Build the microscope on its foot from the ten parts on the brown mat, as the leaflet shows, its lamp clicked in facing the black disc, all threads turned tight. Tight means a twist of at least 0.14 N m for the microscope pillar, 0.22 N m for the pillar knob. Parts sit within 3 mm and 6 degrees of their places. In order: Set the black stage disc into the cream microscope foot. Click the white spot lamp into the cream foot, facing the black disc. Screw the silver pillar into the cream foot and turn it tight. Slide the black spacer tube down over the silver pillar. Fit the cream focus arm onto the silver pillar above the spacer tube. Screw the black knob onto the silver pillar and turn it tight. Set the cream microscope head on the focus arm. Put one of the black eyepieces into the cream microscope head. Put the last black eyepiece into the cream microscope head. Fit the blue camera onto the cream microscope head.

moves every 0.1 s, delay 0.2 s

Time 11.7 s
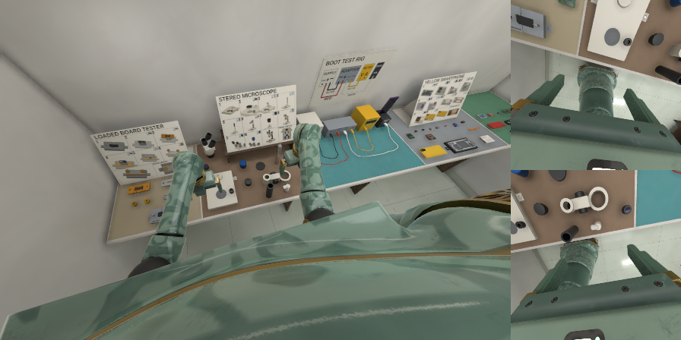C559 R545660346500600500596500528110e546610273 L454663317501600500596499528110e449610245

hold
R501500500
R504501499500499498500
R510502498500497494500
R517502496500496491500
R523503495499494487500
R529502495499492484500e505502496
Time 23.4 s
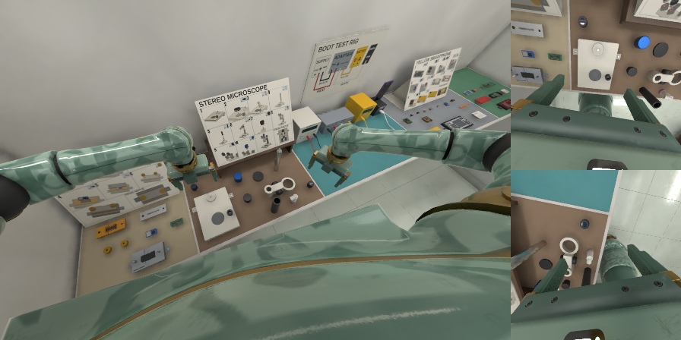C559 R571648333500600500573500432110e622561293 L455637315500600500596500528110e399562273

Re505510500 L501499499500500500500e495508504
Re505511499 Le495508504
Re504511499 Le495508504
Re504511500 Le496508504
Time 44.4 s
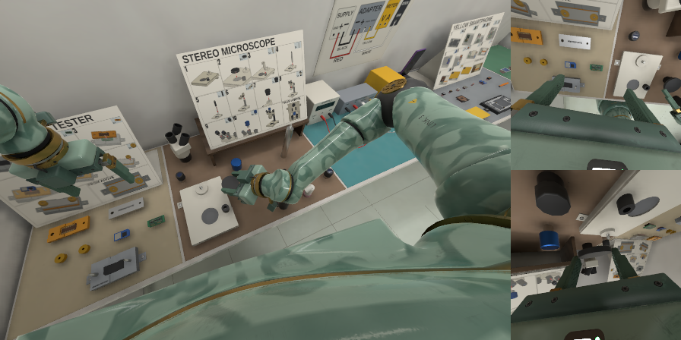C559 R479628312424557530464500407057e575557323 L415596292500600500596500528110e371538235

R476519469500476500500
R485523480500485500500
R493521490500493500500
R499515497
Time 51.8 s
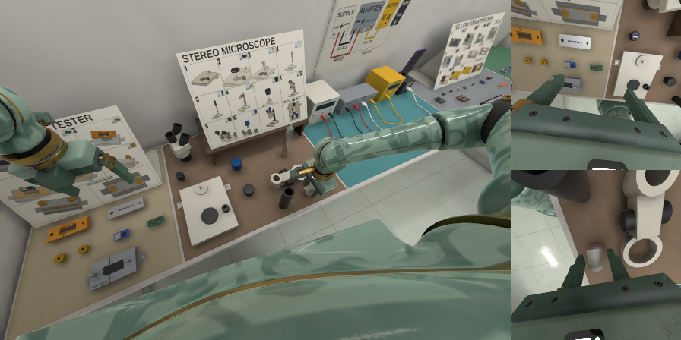C559 R553644315501600500460500591042e615552304 L415595292500600500596500528110e371538234

R500499500500500500464
hold
hold
hold
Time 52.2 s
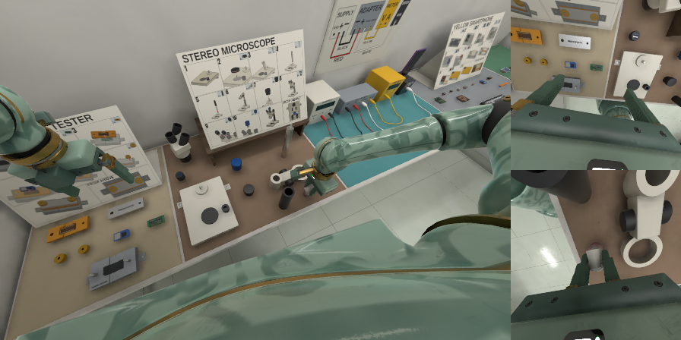C559 R553644315500600500460500591023e615552304 L415595292500600500596500528110e371538234

R499486500
R496472501
R484468508
R471470514
R459474515e467489528
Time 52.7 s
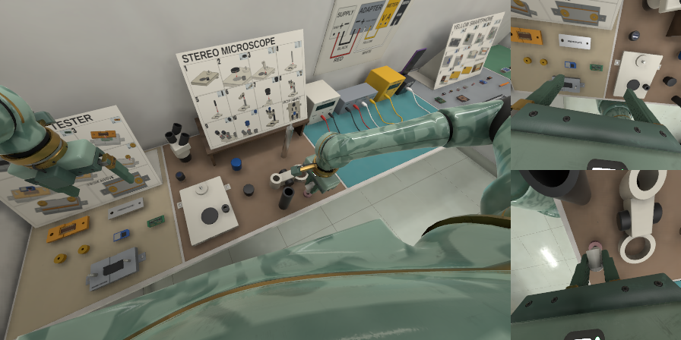C559 R552638315500600500460500591023e616550304 L415595292500600500596500528110e371538234

R453479513
R450483509
R449486504
R448488499
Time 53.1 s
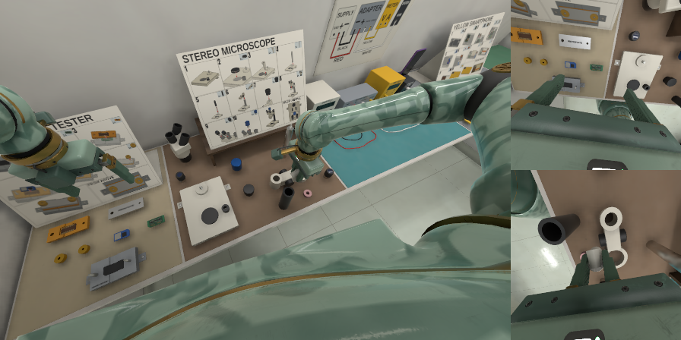C559 R536626321500600500460500591023e603546314 L415595292500600500596500528110e371538234

R447490494
R448493488
R450495482
R452498476500499501500
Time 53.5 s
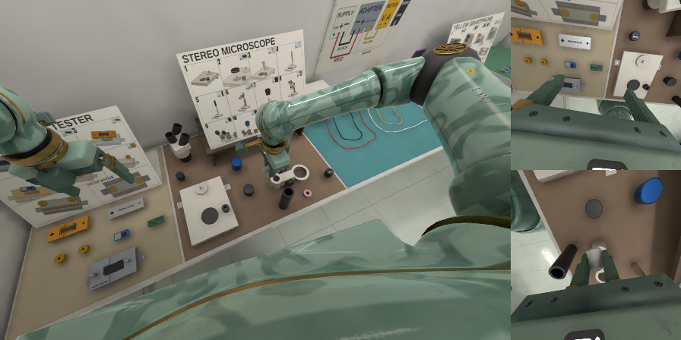C559 R513621321501600500460501592023e581544324 L415595292500600500596500528110e371538234

R455501473
R459505469
R464509467
R473515471
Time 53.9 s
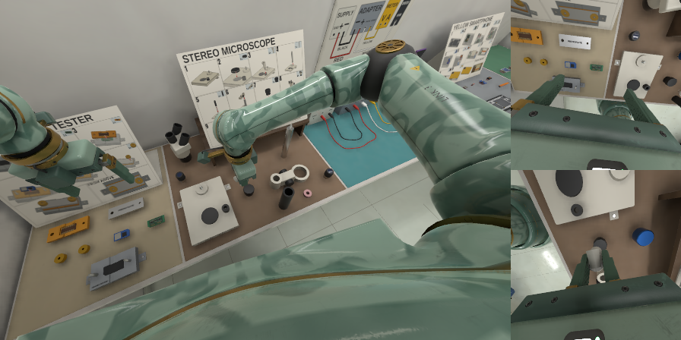C559 R491620311501600500459500591023e559544326 L415595292500600500596500528110e371538234

R483519478
R492519488
R498515496
R501509500
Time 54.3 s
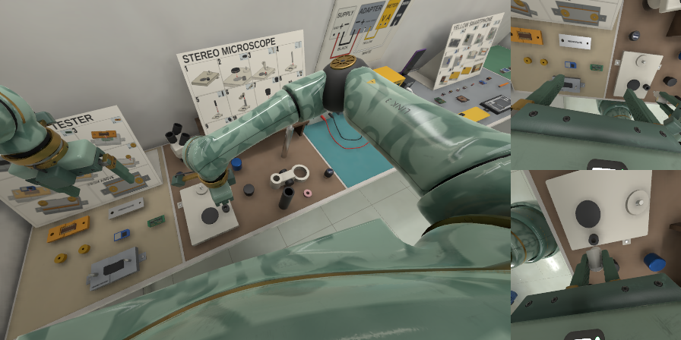C559 R479627299500600500459500591023e543549323 L415595292500600500596500528110e371538234

hold
R501501500
R500500500
hold
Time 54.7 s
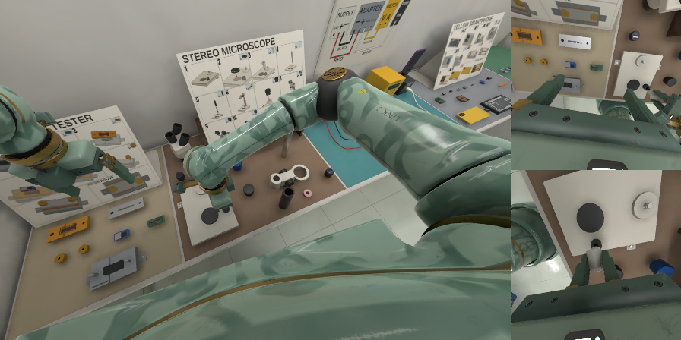C559 R478631298500600500459500591023e542553322 L415595292500600500596500528110e371538234

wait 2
R500500500
R500501500500501501500
R500504499
R500505499
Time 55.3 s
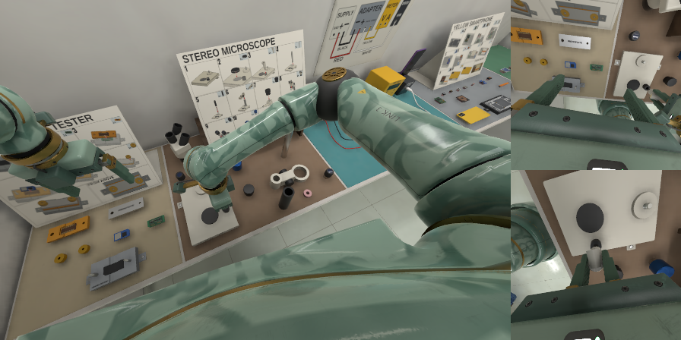C559 R478632298500600500459500591023e542553322 L415595292500600500596500528110e371538234

R500506499
R500506500
hold
hold
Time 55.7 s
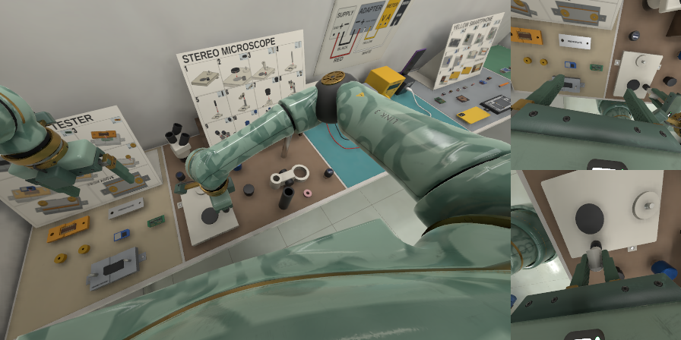C559 R478634298499600500460500591023e542555322 L415595292500600500596500528110e371538234

hold
R500503500
R500506500
R500507500
R500505500
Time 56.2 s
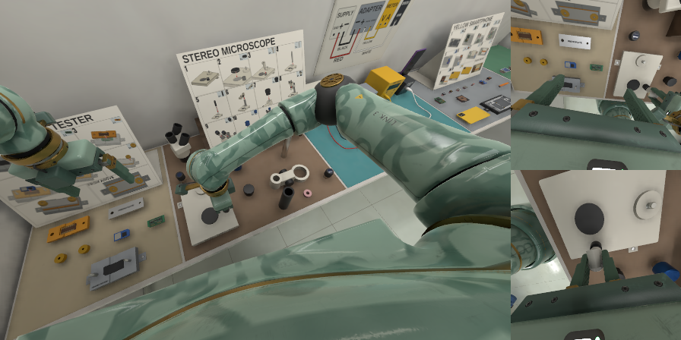C559 R478635298499600500460500591023e542556321 L415595292500600500596500528110e371538234

R500503499
R500502499
hold
hold
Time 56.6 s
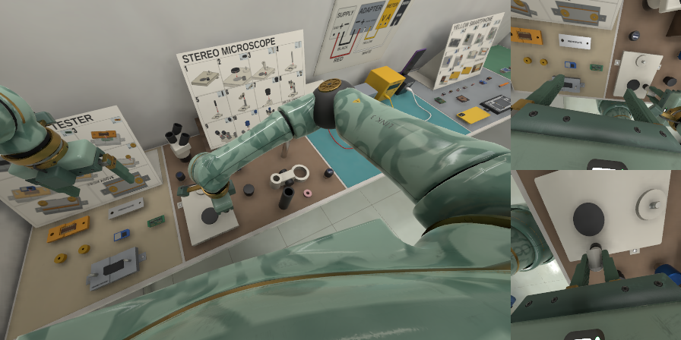C559 R478638298499600500460500591023e542557321 L415595292500600500596500528110e371538234

R500500500
R500501500
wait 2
R500503500
R500505500
R500506500
R500508500
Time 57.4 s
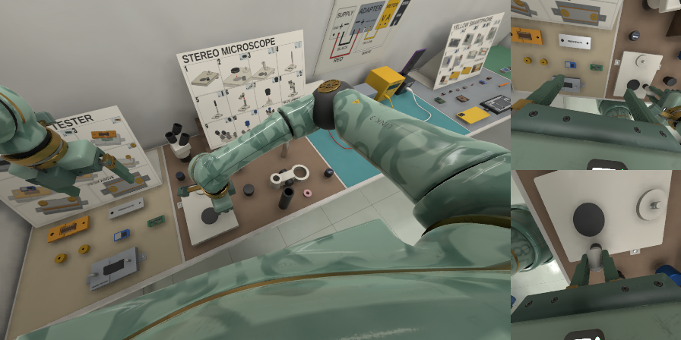C559 R478638298499600500460500591023e542558321 L415595292500600500596500528110e371538235

hold
hold
R500510500
R500511500
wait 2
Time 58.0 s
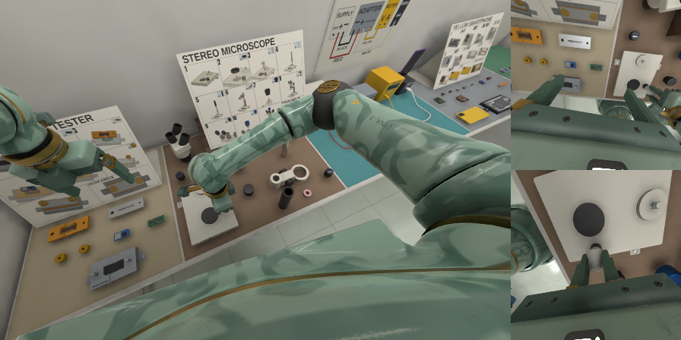C559 R478638298499600500460500591023e542558321 L415595292500600500596500528110e371538235

hold
R500506500
R500501500
R500500500
R500499500
hold
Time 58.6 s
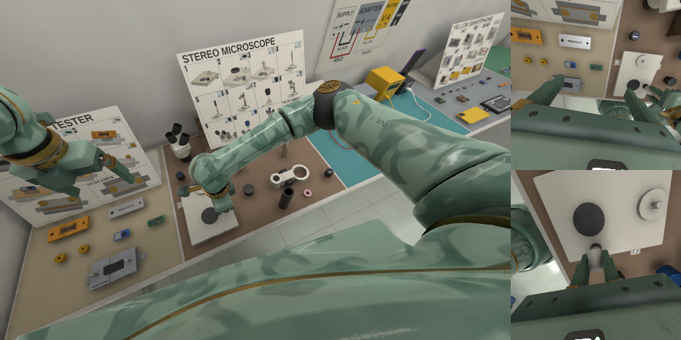C559 R478638298499600500460500591023e542558321 L415595292500600500596500528110e371538234

hold
R500500500500500500515
hold
hold
R500500499
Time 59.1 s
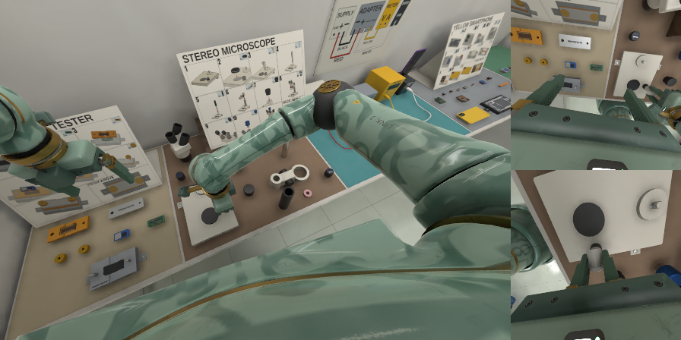C559 R478638298499600500460500591023e542558321 L415595292500600500596500528110e371538234

hold
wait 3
R500484500 L489489496
R502468501500499500500 L477477492
R509464509500494500500 L470472490
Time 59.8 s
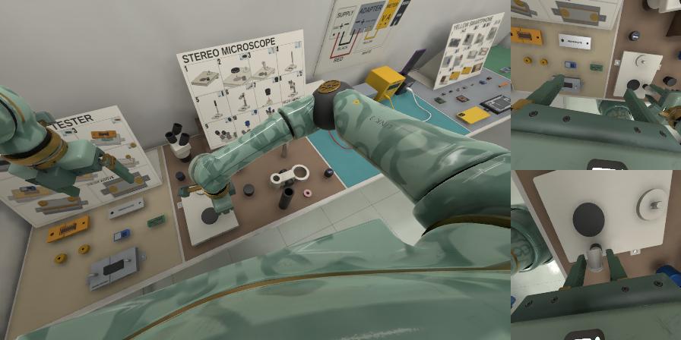C559 R478639298499600500460500592038e542558321 L415595292500600500596500528110e371538234

R518467518500486499505 L471473490
R527470529500476499500 L476477492
R533473536500468500500 L482483494
R535476538500465500500 L491491497
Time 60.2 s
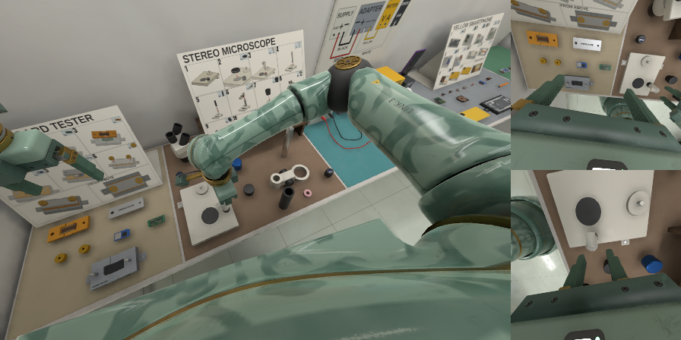C559 R482624302499600500450500587039e548548324 L403585288500600501596499528110e369534225

R536477539500464499500
R537479540500463499500
R537480540500463500500
R537480540500463500500
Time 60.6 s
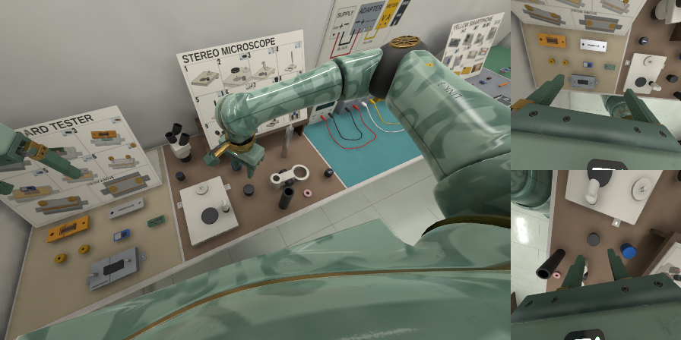C559 R497613319499600499414500551043e567542326 L398580287500600500596500528110e369533221

R537481540501463499500
R537483540501464500500
R537484540500464500500
R537486539500465500500
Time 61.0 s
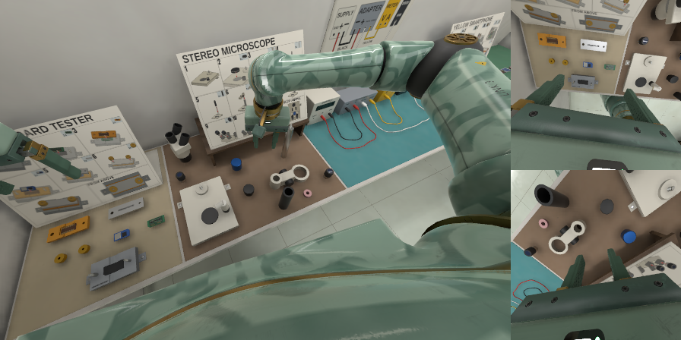C559 R513604337500600499400500497043e584541323 L398580287500600500596500528110e369533221

R534488537501468500500
R528496530501477500500
R520505521501487499500
R510511511501494499500
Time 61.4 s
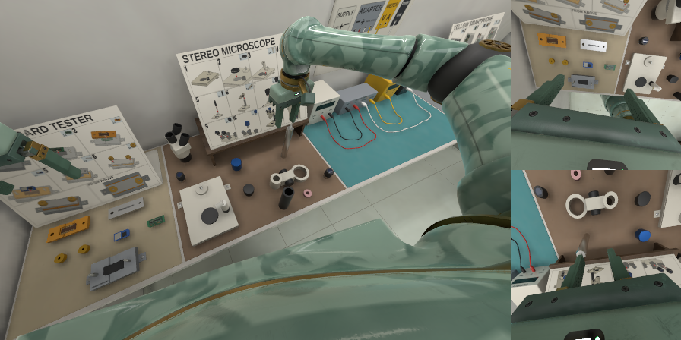C559 R529597354500600499415499447043e593542320 L398580287500600500596500528110e369533221

R503514503
R500509500
hold
R500500499
